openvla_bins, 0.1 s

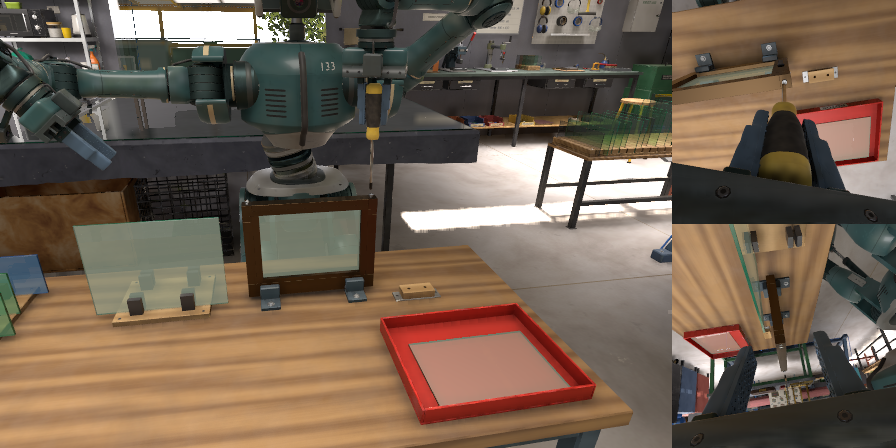R -403 -117 745, 62 61 50, -31 -40 86, 53. L 70 -198 800, 0 91 42, 98 9 -19, 29. Base. Camera 1279, 1 -91 -41

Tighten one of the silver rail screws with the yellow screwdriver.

128 128 128 128 128 128 122 128 128 128 128 127 127 3 128 128 128
